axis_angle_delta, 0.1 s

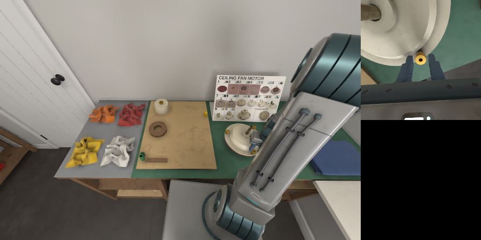R 356 -192 90, 0 0 -100, -27 -96 0, 29. Base. Camera 0 158 716, 64 7 -77, 10 -99 0

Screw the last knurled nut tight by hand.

position: 0.0 0.0 0.0; rotation: 0.00 0.00 1.00 1.0; gripper: 3.5
base: 0.0 0.0 0.0
